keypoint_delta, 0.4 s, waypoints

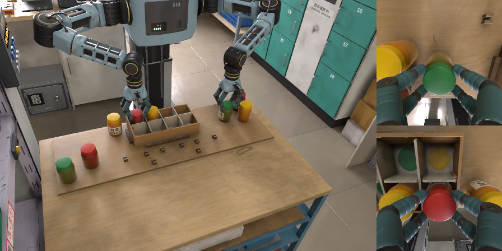R -167 758 945, -1 100 1, -93 -1 -37, 33, tips 19 -24 130, 19 26 131, -19 25 131, -19 -24 131. L 206 761 1036, 0 100 0, -93 0 -38, 37, tips 19 27 131, 19 -27 131, -19 -26 131, -19 27 131. Base. Camera 855, 3 65 76, 100 -5 0

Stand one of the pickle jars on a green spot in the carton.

R498482499522501510479500492t500487501i500512500m500512500r500487500 L500501500517500506482500492t500483494i500525491m500525491r500476492 B500500500
